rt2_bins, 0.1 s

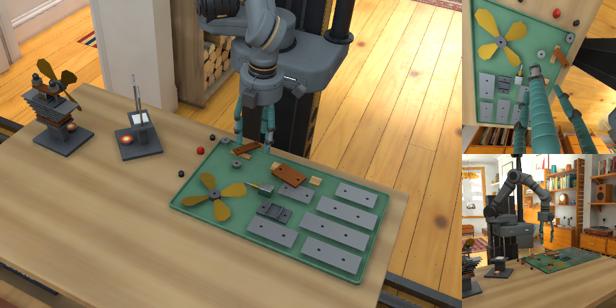R 382 111 130, -1 -1 -100, -51 -86 1, 72. Base. Camera 1233 449 899, -67 -32 -67, -45 89 3

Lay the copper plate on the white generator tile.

0 123 144 116 129 128 140 112 128 128 128
